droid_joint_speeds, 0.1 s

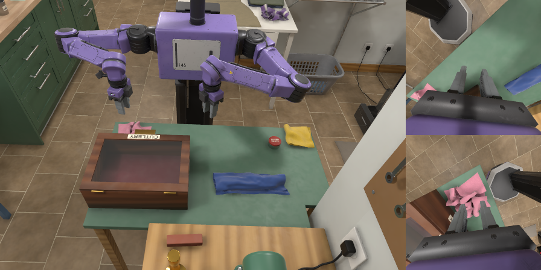R joints 76 88 115 140 -42 -120 20, 334 -288 142, 0 0 -100, -96 28 0, 32. L joints 79 34 108 128 -41 -133 90, 338 62 141, 0 0 -100, 78 63 0, 33. Torso joints 748. Base. Camera 1200 9 931, -68 2 -73, -1 100 4

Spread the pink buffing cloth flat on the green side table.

[-0.03, 0.11, -0.02, 0.03, -0.07, 0.08, -0.35, 0.66, 0.03, -0.65, -0.13, -0.42, -0.07, -0.07, -0.23, 0.65, -0.007, 0.000, 0.000, 0.00]
